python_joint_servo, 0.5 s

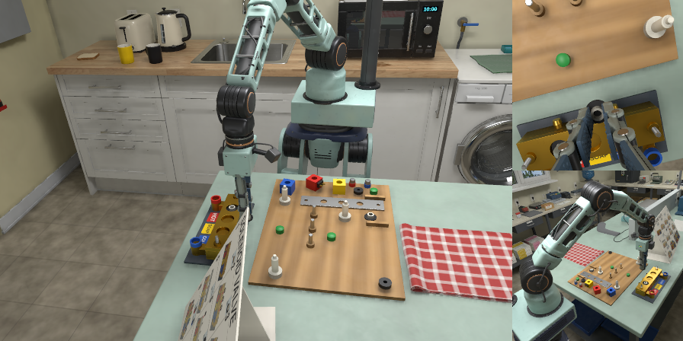R joints 21 45 13 83 -11 53 -100, 596 -122 102, 1 1 -100, 100 8 1, 16. Torso joints 418. Base. Camera 1386 148 709, -82 -25 -51, -26 96 -5
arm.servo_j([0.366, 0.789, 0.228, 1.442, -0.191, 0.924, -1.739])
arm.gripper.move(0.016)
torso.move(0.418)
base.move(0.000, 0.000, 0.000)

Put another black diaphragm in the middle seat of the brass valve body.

arm.servo_j([0.467, 0.795, 0.219, 1.476, -0.202, 0.881, -1.834])
arm.gripper.move(0.000)
